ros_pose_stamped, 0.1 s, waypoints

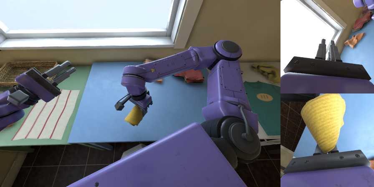R 290 -121 966, -20 -9 -98, 89 40 -22, 11. L 456 85 1182, 40 -91 7, -38 -24 -89, 14. Base. Head -24 57. Camera 114 -28 1434, 49 -22 -84, -41 -91 0
right_pose: {position: {x: 0.2899, y: -0.1215, z: 0.9660}, orientation: {x: -0.540, y: -0.834, z: 0.092, w: 0.058}}
right_gripper: {position: 0.0107}
left_pose: {position: {x: 0.4557, y: 0.0846, z: 1.1824}, orientation: {x: 0.289, y: -0.617, z: 0.731, w: 0.017}}
left_gripper: {position: 0.0138}
base: {forward: 0.0000, left: 0.0000, turn_left: 0.000}
head: {pan: -0.419, tilt: 1.002}

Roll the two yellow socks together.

right_pose: {position: {x: 0.2786, y: -0.1209, z: 0.9225}, orientation: {x: -0.541, y: -0.835, z: 0.082, w: 0.053}}
right_gripper: {position: 0.0064}
left_pose: {position: {x: 0.4558, y: 0.0842, z: 1.1829}, orientation: {x: 0.289, y: -0.617, z: 0.731, w: 0.017}}
base: {forward: 0.0006, left: 0.0000, turn_left: 0.000}
head: {pan: -0.414, tilt: 1.000}
